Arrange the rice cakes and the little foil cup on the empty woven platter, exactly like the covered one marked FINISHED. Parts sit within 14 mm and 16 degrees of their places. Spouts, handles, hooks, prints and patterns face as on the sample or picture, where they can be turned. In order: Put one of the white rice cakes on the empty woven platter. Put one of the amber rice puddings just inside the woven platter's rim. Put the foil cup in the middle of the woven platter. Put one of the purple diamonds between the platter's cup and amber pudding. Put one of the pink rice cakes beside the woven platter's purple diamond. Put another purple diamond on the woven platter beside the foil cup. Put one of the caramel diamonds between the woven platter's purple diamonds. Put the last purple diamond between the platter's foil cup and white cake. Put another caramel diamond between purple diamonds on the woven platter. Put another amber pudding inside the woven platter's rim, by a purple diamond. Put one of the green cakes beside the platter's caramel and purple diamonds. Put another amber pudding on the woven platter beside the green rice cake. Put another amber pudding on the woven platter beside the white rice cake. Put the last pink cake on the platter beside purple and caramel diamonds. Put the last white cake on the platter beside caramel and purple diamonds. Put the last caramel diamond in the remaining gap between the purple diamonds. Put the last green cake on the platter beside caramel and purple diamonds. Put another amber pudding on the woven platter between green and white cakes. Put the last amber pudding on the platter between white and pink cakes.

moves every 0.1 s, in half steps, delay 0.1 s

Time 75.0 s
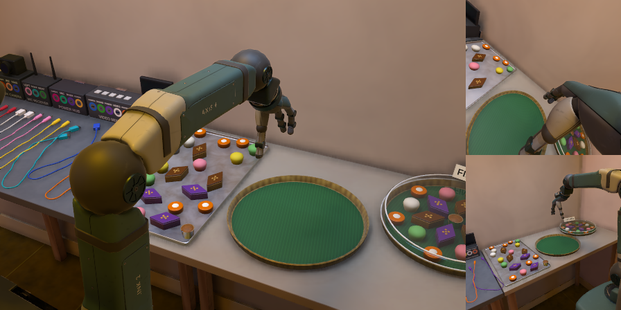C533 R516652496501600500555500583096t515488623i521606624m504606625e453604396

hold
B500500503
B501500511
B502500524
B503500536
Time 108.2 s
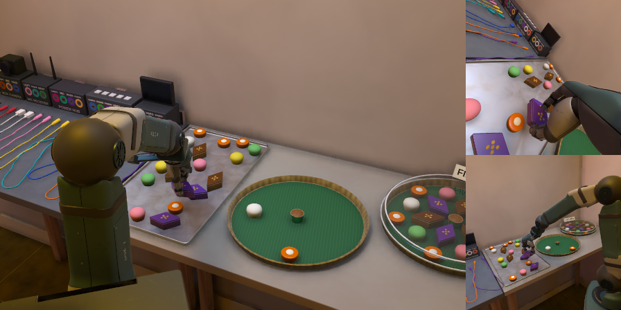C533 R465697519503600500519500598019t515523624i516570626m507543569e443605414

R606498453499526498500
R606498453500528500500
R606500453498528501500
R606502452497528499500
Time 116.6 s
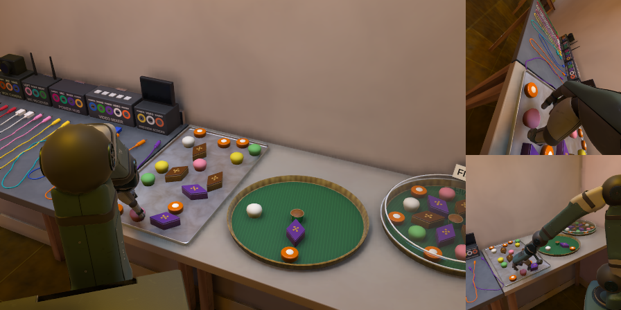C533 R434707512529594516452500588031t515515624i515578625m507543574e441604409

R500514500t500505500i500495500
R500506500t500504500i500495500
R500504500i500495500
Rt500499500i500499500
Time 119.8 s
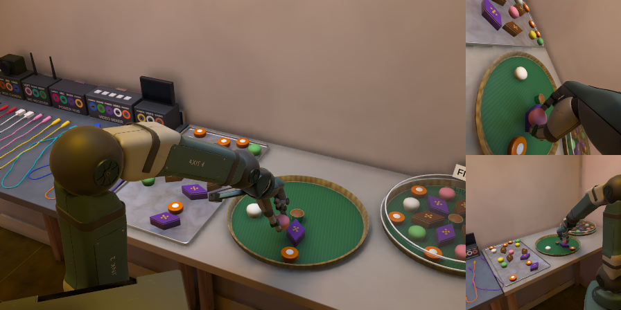C533 R523699484531594488536500593019t515523624i515570625m507544568e445604408

R574518474499514498500
R551518483499510498500
R528512489
hold
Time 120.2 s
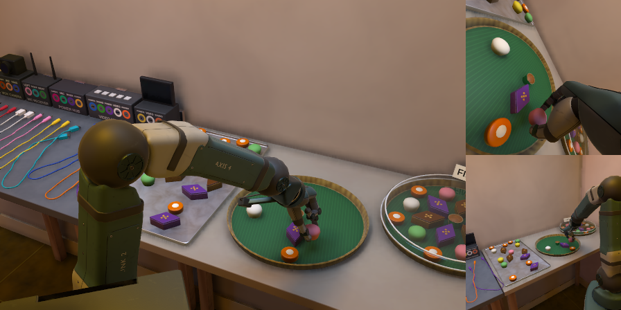C533 R537702479529594484546500589019t515523624i515570625m507544568e453605413

hold
hold
R502514499
R502528499
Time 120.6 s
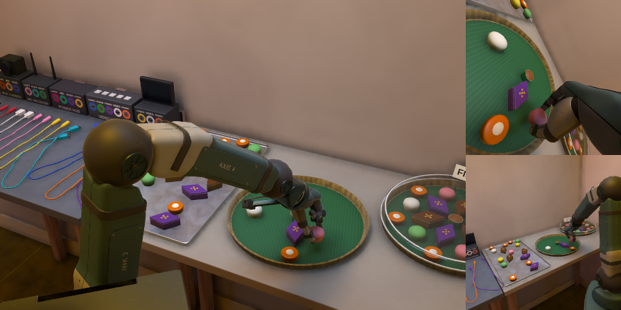C533 R539702479530594484547500588019t515523624i515570625m507544568e454606414

R502534499
R502530499
R500524500
R500516500t500502499i500498500
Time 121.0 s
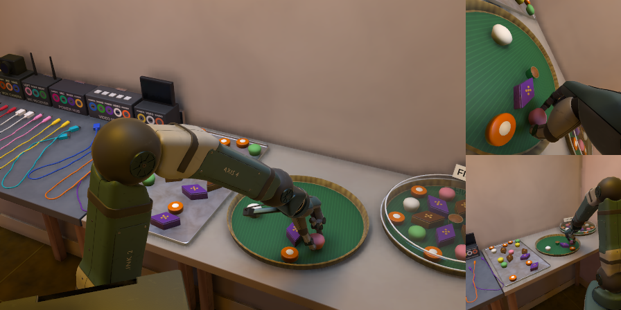C533 R539708479530594484547500588019t515523624i515570625m507544568e457606416

R500508500t500501500i500499500
Rt500499500i500501500
Rt500496500i500503500
Rt500495500i500505500
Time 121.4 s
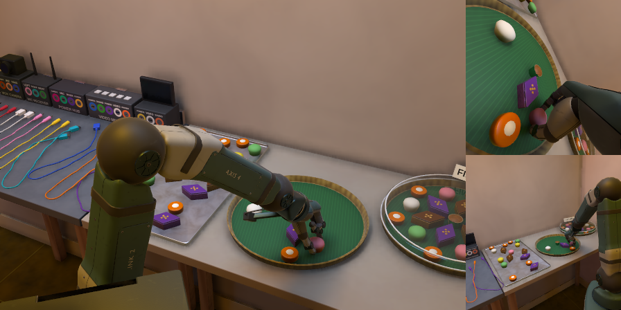C533 R539711479530594484547500588020t515522624i515570625m507544568e458607417

Rt500495500i500505500m500500503
Rm500499504
Rm500499505
hold
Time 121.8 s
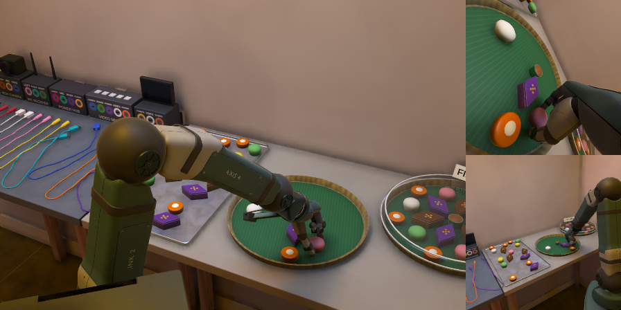C533 R539711479530594484547500588028t515517624i515576625m507544570e458607417

hold
R500490500
R500476500m500500501
R500464500
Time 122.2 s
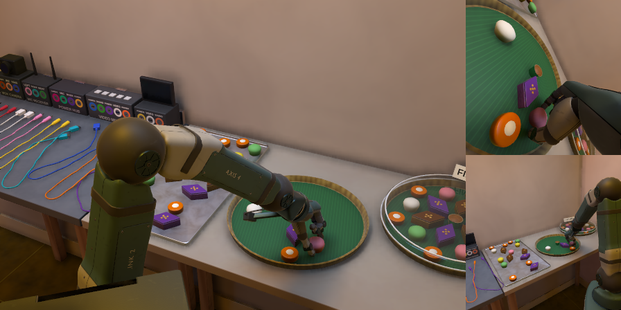C533 R539710479530594484547500588028t515517624i515576625m507543573e457607417

R494458502501502502500i500502500
R473460508505504507500
R446466516507506512500i500501500
R419474522511508517500
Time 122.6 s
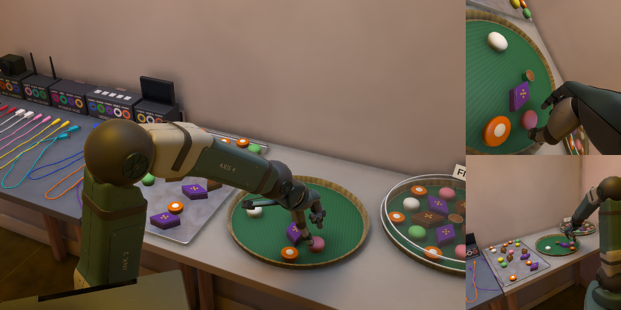C533 R536701480527595485549500587029t515517624i515578625m507543574e451605412

R404482528512510521500
R394488531513510523500
R392492532513510523500
R391496533513508523500
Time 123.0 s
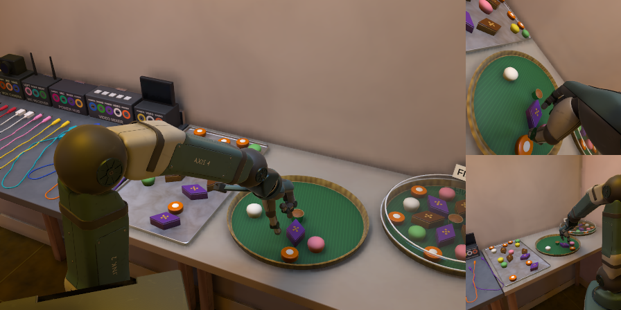C533 R519698485514599492554500584029t515516624i515578625m507543574e444604407

R389498533515508522500
R389500535515506522500
R389500533514506520500
R387502534514504520500
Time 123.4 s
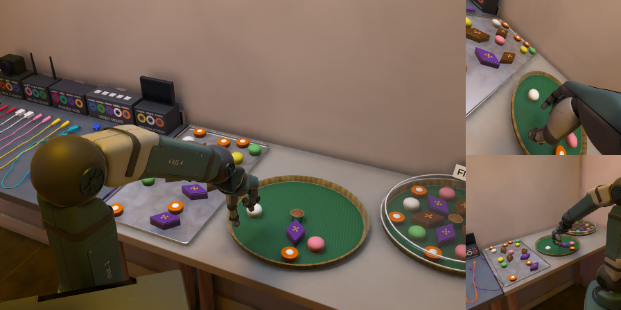C533 R497698491499600501558500581029t515516624i515578625m507543574e439604401

R387504534515502522500
R387508534517502521500
R387512534517502523500
R392514530517502521500
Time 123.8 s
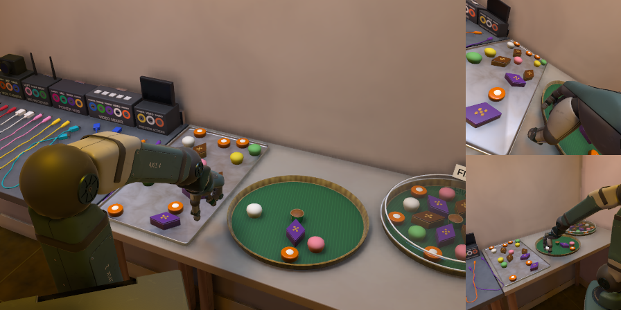C533 R475698498485598512560500580029t515516624i515578625m507543574e437605396

R402516529515502522500
R425520522513500517500
R448522515509500512500
R471514509
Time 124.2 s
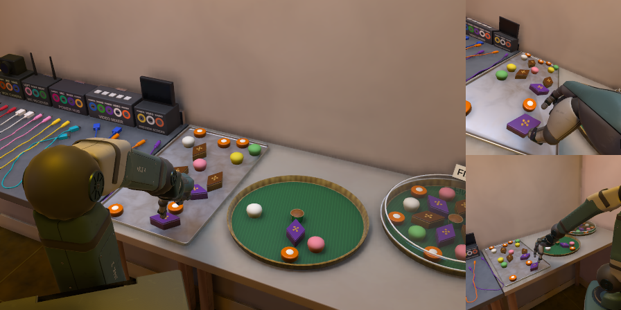C533 R456701504472594522561500579029t515516624i515578625m507543574e439605396

R486506503
hold
hold
hold
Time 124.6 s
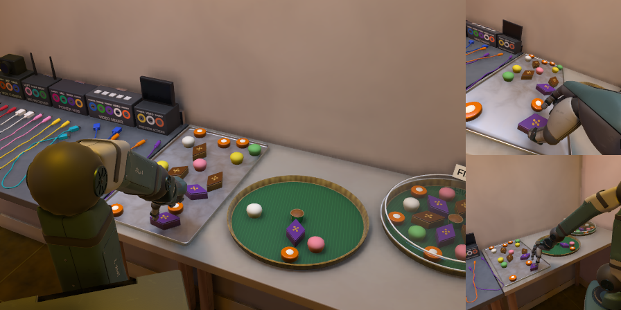C533 R452703505470592523561500579029t515516624i515578625m507543574e440604397

hold
R500512500
R500524500
R500528500
R500526500t500505500i500495500
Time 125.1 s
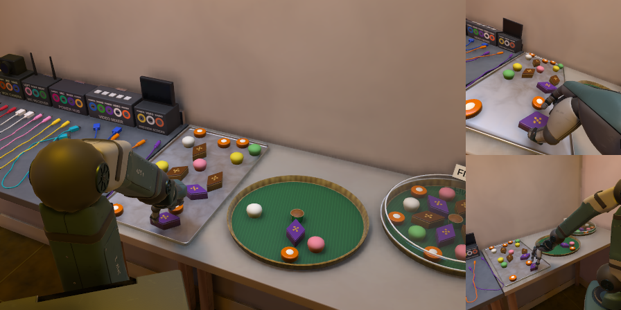C533 R452706505470592523561500579029t515516624i515578625m507543574e440604399

R500520500
R500514500t500505500i500495500
R500506500t500504500i500495500
Rt500499500i500498500
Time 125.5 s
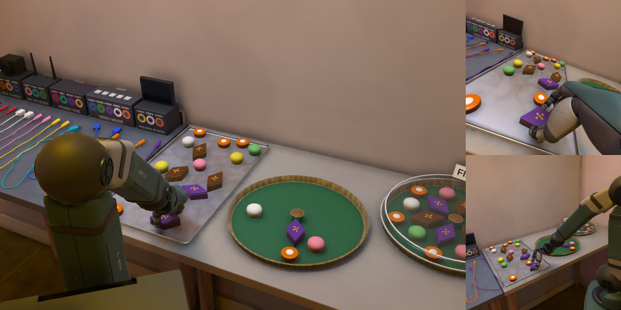C533 R452710505470592523561500579022t515521624i515573625m507543574e441604403

Rt501503499i501497499m500500499
Rm500500497
Rt500504499i500496499
Ri500496500m500500497
R500498500m500500497
R500490500
